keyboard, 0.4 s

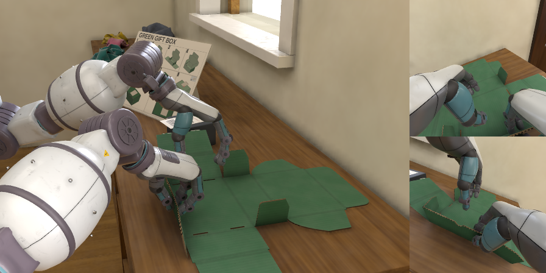R -66 481 801, -3 96 27, 95 -5 30, 0, tips 23 48 152, 33 66 154, 5 66 153. L -7 421 890, 7 97 -22, -95 0 -31, 61, tips 21 -17 153, 30 -99 154, 6 -99 154. Base. Camera 535, 0 38 93, 100 1 0

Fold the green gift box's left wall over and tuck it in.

L> d1 f33 s8 e2 z8 thumb -1 6 0 index 0 -5 0 middle 0 -6 0
